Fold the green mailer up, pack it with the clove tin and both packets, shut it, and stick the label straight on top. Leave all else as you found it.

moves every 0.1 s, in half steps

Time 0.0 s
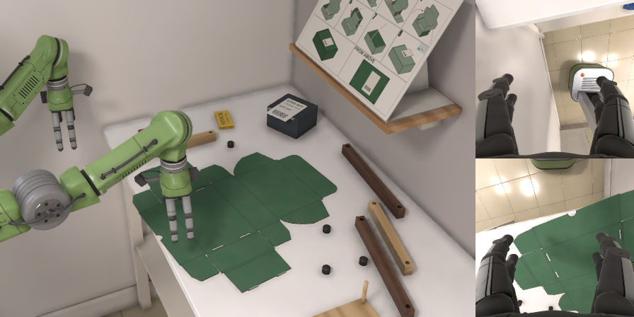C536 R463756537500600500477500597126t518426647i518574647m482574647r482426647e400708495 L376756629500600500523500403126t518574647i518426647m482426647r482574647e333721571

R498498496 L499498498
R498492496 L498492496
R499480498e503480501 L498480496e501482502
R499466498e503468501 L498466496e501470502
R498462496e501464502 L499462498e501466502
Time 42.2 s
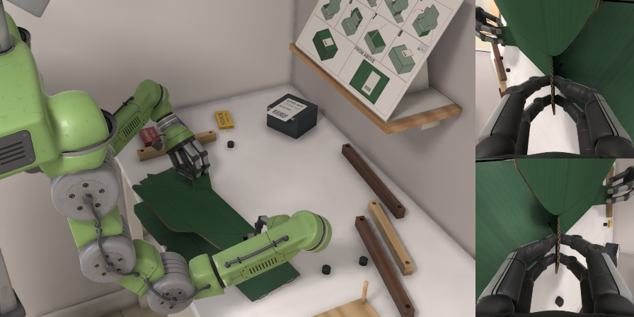C536 R516771534469569566490429570000t518500644i518512644m482509646r482497645e464743471 L472771597551569449437571532000t518502643i518490645m482492646r482505646e395742568

Rt500524484m500461469r500538468
Lt500478487r500460465
hold
hold
hold
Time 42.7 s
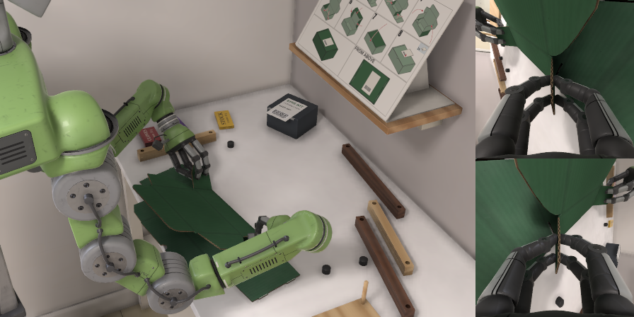C536 R516771534468569565491429570000t519500644i518512644m482509646r482497645e464743471 L472771597551569448436570531000t519502644i518490645m482492646r482505646e395742568

Lm500538469r500459464
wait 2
Rt499523485r500538467
R499504498499504498500 L495506498504496498500
R503502501496508514500 L499504503490492507500
R508500502491514530500 L504502507475486518500
R513498502491518539500 L506500511468482521500
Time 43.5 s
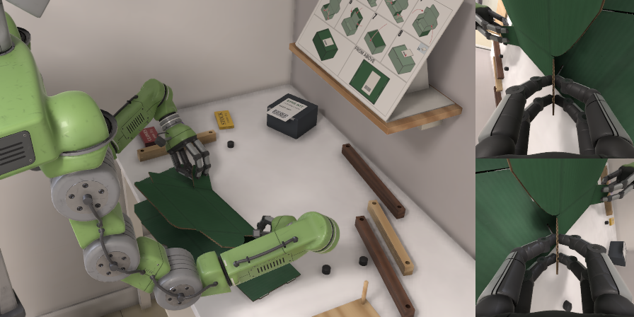C536 R517771534460566564504432573000t518498645i518509644m482510646r482497645e468741472 L473771598547566442429568519000t519504645i518492645m482492646r482504645e397740571

R514496504489522540500 L508498511467478522500i500540473m500538468r500460464
R510498502489524540500t500527483i500464477r500537468 L505498509465476523500i500538474
R509500500489526540500 L504498507467474522500
R506500499489528540500 L502500504467472524500t500474484i500537475
R504500500487528539500 L502500504468470526500
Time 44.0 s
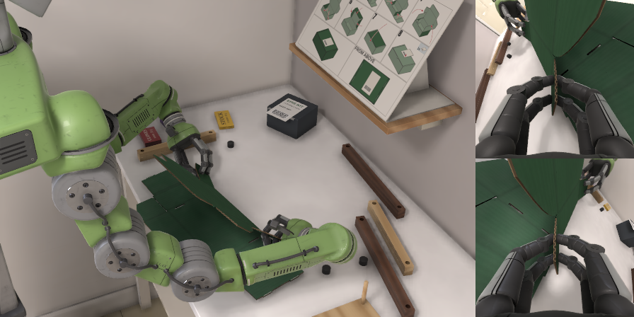C536 R520771535450555568542447574000t518496646i518508644m482510646r482498645e476736473 L474771600547555431416553485000t518505645i518493644m482491645r482504645e401735579

R502500499484528538500e504494500 L501500502470470525500e499504507
R502500499483530536500t500528482i500465479m500460468 L501502502471470527500
R500500500480530535500 L500502500473470530500
R498500501480528535500 L498500501474472532500
R497500499478528535500 L499500498475472534500
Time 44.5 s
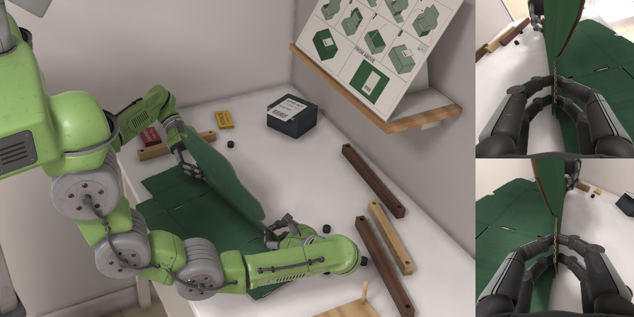C536 R521771535448546572571476566000t518497645i518509644m482510646r482497645e478734472 L474771601551546427414524455000t518505645i518493644m482491645r482504645e401734581

R497500499475528534500 L499498498478470535500i500537476m500539468
R498498501472530533500 L501498497480470535500
R499498503474528527500t500521487i500472485m500468477r500530477 L501498497482472534500t500481490i500529484m500532478r500468475
R498498501482518517500t500507496i500490496m500488494r500512493 L501498497490482524500t500493497i500511496m500512494r500487493
Rt500499500i500499500m500501500r500499500 Lt500501500i500501500m500499500r500501500
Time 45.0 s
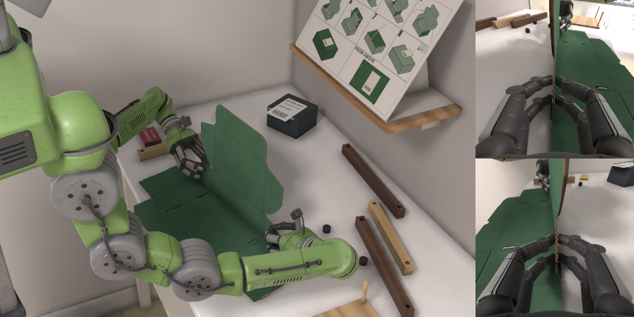C536 R521771535451544575585505552000t518497645i518510644m482510646r482496645e477734472 L475771601555544429423495437000t518505645i518491645m482491646r482505646e400734580

Rt500498501i500499500m500501500 L501500497506498506500t500502500i500501500m500499500
Rt500498501i500501500m500502500r500499500 Lt500502500i500500499m500498499r500501499
R496500502496500497500t500498500i500501500m500502500r500499499 Lt500502500i500499499m500498499r500501499
Rt500492500i500505500m500506500r500494499 Lt500507500i500495500m500494500r500506499
R497498499t500484500i500514501m500511500r500485500 Lt500515501i500486501m500488501r500515500
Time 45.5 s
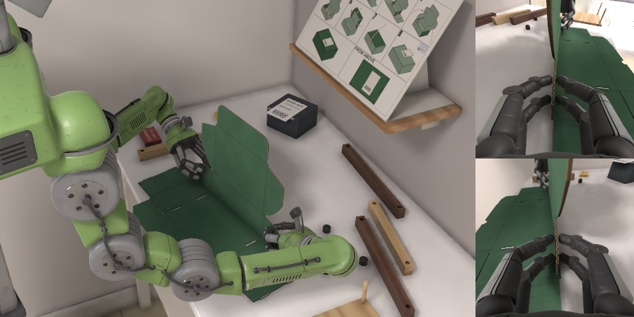C536 R521771536452547574585505552008t518490646i518514645m482515646r482492645e476734472 L475771601554547430423495437007t518511645i518488645m482486645r482510645e400734579

Rt500486501i500515502r500485501 Lm500490501r500514501
Rm500506500 Lt500508501i500492501m500494501r500510501
Ri500504501m500502500 Li500498501
Rt500499500i500499500
Rt500499500
Ri500499500
R500498496497500499500 L496498502501500502500
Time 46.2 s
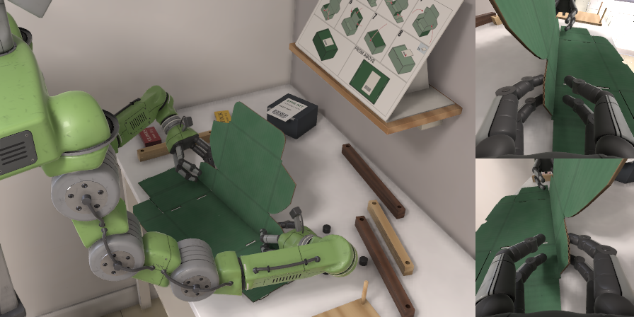C536 R521771536452547574585505552031t518478646i518526646m482522646r482478646e476734472 L475771601554547430423495437028t518522646i518478647m482478647r482522646e400734579

R507494483486502496500 L483494516508498511500
R516490467476502493500 L471490531516498521500
R520488453469502489500 L462486538523498526500e501488511
R521486446467500486500 L459486538525500525500e501490506
R516482444476494476500 L455482526529508512500
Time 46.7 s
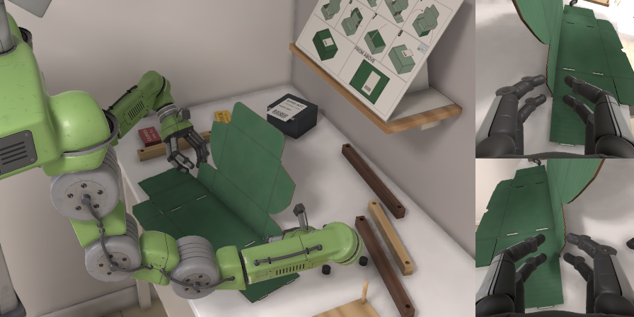C536 R525769527457565563587509549032t518478646i518526647m482522646r482478646e476731471 L468769608545565439425491434028t518522646i518478647m482478647r482522646e399732580

R508478446489484467500e488502490 L454478511529516496500
R497480456505472466500i500498500e488504490 L461480498528526481500
R491480471517464468500i500497500 L470480495523534472500
R486482482523460472500i500497500 L478482496520540469500
R485486490524458473500 L483486498518542470500
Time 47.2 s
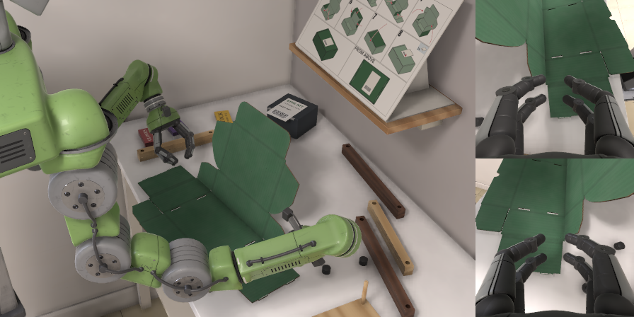C536 R525765517463573558571482568029t518478646i518523647m482522646r482478646e473731468 L459765610544571445413519455028t518522646i518478647m482478647r482522646e395732577

R487484493526458473500 L487486498520542469500
R488486495526460473500i500499500 L491486496519540467500
R491486496526462473500 L494486497519540467500
R492488502525462471500 L499488494522540468500
R492490511524462469500 L509488491522538468500
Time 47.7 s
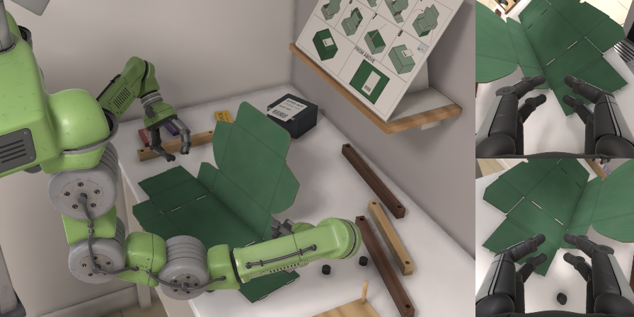C536 R523761516460569561535451579028t518478646i518522646m482522646r482478646e472728467 L457761609543569442413549494028t518522646i518478647m482478647r482522646e395728577

R492494520524462469500 L517492489522538468500
R492494527524460469500 L522494486522538468500
R492494532523462467500 L524494485522538468500
R490494532523462467500 L525496482521538466500
R490496532522462468500 L525496480522538465500
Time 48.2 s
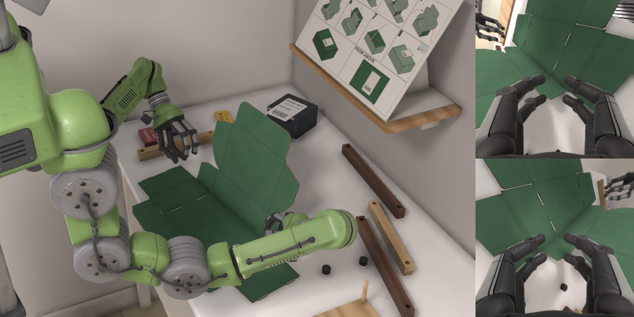C536 R521760523458568561491430571028t518478646i518522646m482522646r482478646e472731470 L463760606543568441435569532028t518522646i518478647m482478647r482522646e397730577

R491494534522462468500 L525496480522538465500
R491496530523464470500 L525494482520536469500
R493496517515478481500 L515496490513524482500
R497498506505492493500 L504496495
R497498499e496458500 Le494462494
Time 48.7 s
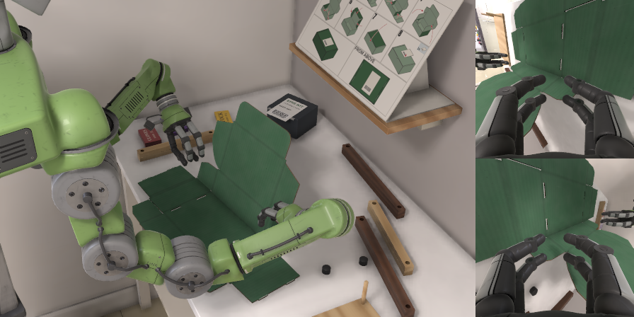C536 R520760529457568560461426555028t518478646i518522646m482522646r482478646e473733473 L468760602542568440461574555028t518522646i518478647m482478647r482522646e399732577

Re495448498
hold
hold
hold
hold
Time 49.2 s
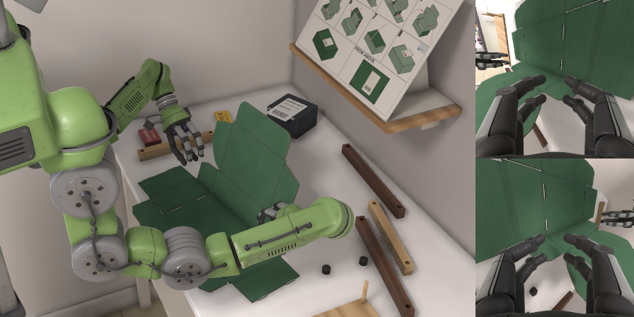C536 R520760529457568560461426555028t518478646i518522646m482522646r482478646e472726472 L468759602542568440461574555028t518522646i518478647m482478647r482522646e399731577

hold
R499498498 L499500498
R500498500 L500500500
hold
hold
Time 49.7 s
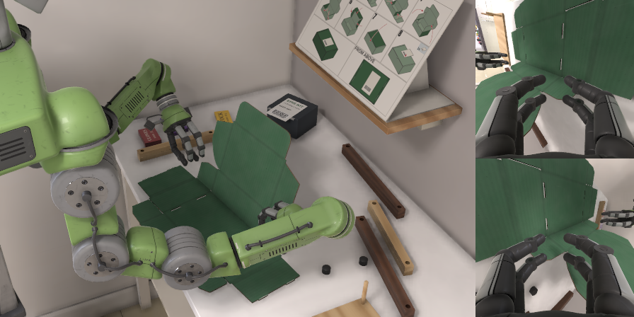C536 R520759530457568560461426555028t518478646i518522646m482522646r482478646e473726472 L468760603542568440461574555028t518522646i518478647m482478647r482522646e399731577

hold
L497498499 B496500500
B485500500
B469499500
R492494493 L490494494501500497500 B455499499
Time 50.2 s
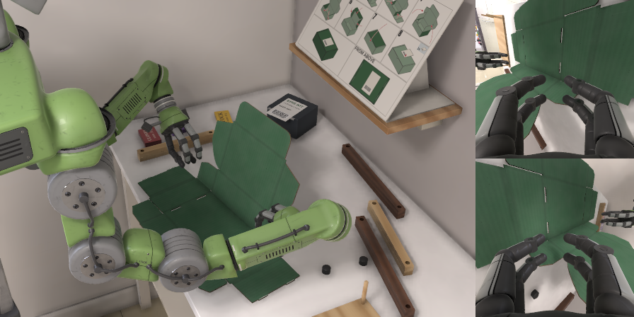C536 R517761527457568560461426555028t518478646i518522646m482522646r482478646e467726469 L465761600542568439460574555028t518522646i518478647m482478647r482522646e394731573

B445499499
B441499499
B443499500
B452499500
B466499500
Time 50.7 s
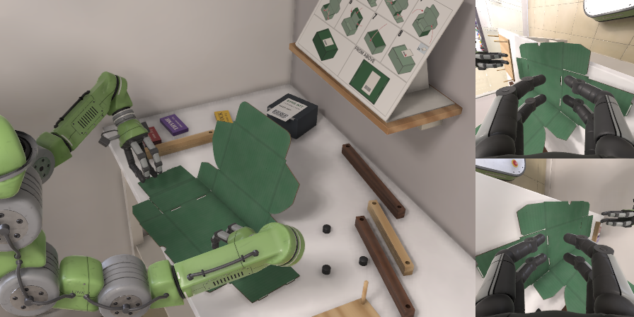C536 R491759508458567560461426555028t518478646i518522646m482522646r482478646e445726452 L439759581543567440462574555028t518522646i518478647m482478647r482522646e372731557

B482499500
hold
hold
hold
hold
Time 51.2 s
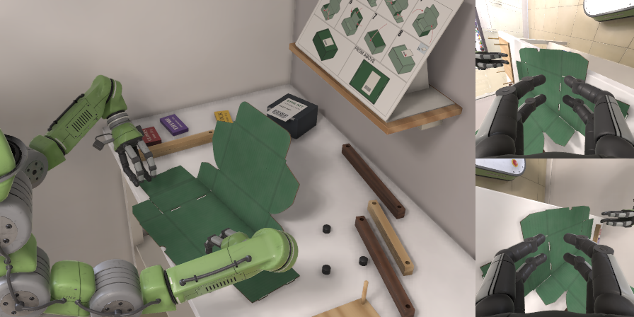C536 R490760507457567560461426555028t518478646i518522646m482522646r482478646e442726449 L438760580542567440461574555028t518522646i518478647m482478647r482522646e368731554

hold
hold
hold
hold
hold
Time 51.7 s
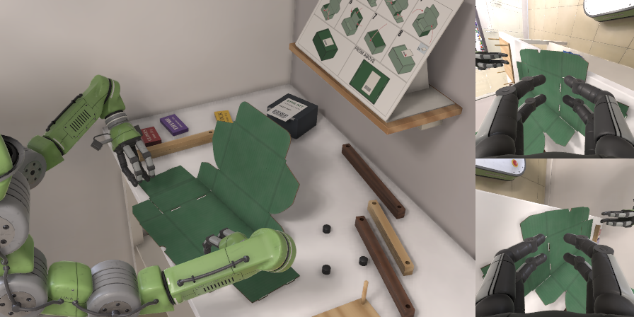C536 R489759506457568560461426555028t518478646i518522646m482522646r482478646e441726449 L437759579543567440461574555028t518522646i518478647m482478647r482522646e368731554

hold
R495514491488500490500 L490514494514498509500
R493530486475498482500 L481530490525498518500e496506471
R490538485467498477500 L480538488533498523500e495504464
R491540491466498475500 L487538489533498523500e500504466
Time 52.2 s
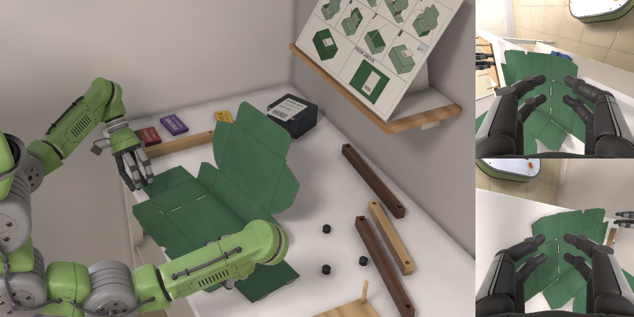C536 R488765504464579549454439565028t518478646i518522646m482522646r482478646e438728450 L435765579536580451453561564028t518522646i518478647m482478647r482522646e367732549

R492540498466498475500 L496540488533500523500e503510467
R494536506469500476500e488514511 L504536491533500523500e508514473
R491536509474500480500 L507536492528500519500
R490532510481500485500 L506532490521500514500
R491522509489500492500 L503522489511500508500
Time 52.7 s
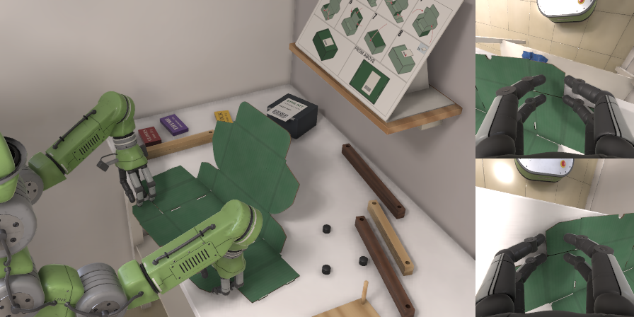C536 R487776505481594527444467576028t518478646i518522646m482522646r482478646e432733454 L435776577520594473445533576028t518522646i518478647m482478647r482522646e368736542

R491510509 L505510488
R491502509 L505502488
R490502507 L505500488
R492502506 L504500491500500500500
R492502506 L502500492
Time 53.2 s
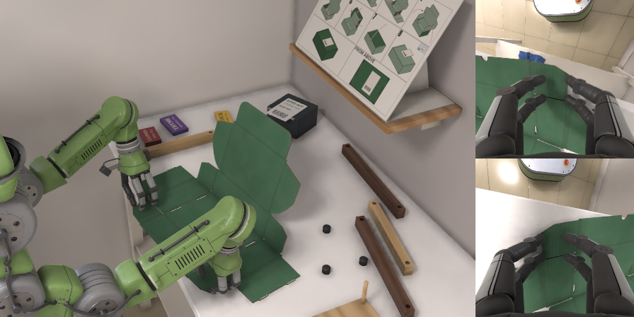C536 R486777507482595525444470577029t518477647i518522646m482522646r482475646e431734455 L436777575518595476444530577030t518523647i518478647m482478647r482525647e369737541

R494498506t500504499i500495499m500495499r500506499 L502498495497500499500r500496500
R495494503505500504500t500510497i500487496m500487496r500515496 L500494496495500498500r500495500
R497488499512500510500t500515495i500480493m500480493r500523493 L499486498489500492500t500498500r500494500
R497478499519500515500t500514495i500484494m500485494r500522493 L499478498481500485500r500492499
R496470502525500518500t500506498i500497499m500497499r500512496 L498472496474500480500t500495499r500490498
